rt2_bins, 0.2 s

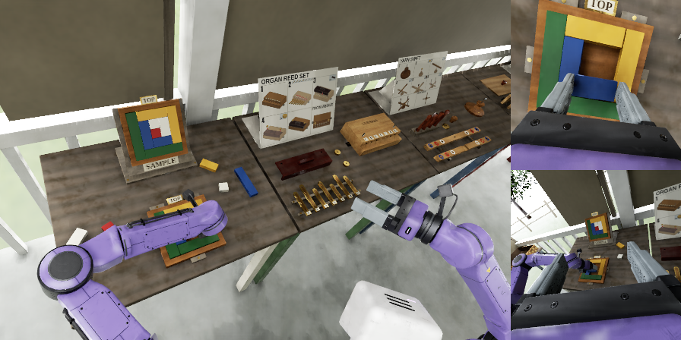R 413 -153 470, 63 73 -26, 69 -68 -24, 94. L 500 220 67, 33 17 -93, 46 -89 0, 66. Base. Camera 47 239 1003, 59 -19 -78, -2 -97 22

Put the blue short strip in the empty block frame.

0 128 128 128 128 128 128 0 126 126 125 129 127 126 103 128 128 128
